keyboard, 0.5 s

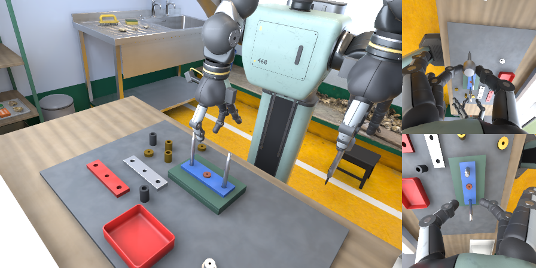R 49 347 554, 0 100 1, 68 -1 73, 39, tips 0 -29 145, 23 100 132, 0 27 147, -23 96 135. L 283 238 390, -1 100 0, -68 -1 -73, 20, tips 0 20 144, 23 -78 145, 0 -18 146, -23 -78 145. Base. Camera 532, 5 54 84, 100 -8 0

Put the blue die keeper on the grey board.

R> d6 f3 s6 index 0 -1 2 L> x15
